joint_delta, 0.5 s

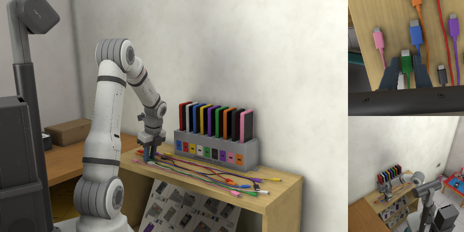R joints -43 18 115 20 41 -76, 376 369 17, -6 25 -97, 97 26 1, 22. Torso joints 316. Camera -184 -921 532, 45 86 -24, 88 -47 -4

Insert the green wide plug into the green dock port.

R506498504502499493478
